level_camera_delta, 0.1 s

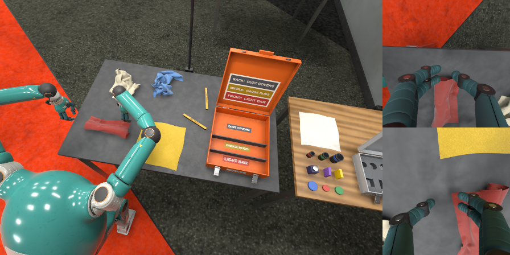R -337 1080 636, -1 100 -1, -18 -1 -98, 44, tips 0 -31 146, 12 30 147, -12 30 147. L -659 1032 602, 1 100 0, 18 0 98, 20, tips 0 19 146, 12 -18 146, -12 -18 147. Base. Camera 1124, 4 89 46, 100 -5 0

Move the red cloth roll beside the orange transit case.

R493486497t500500500i500500500m500500500 L500500500500500500499t500501500i500500500m500500500 B500500500
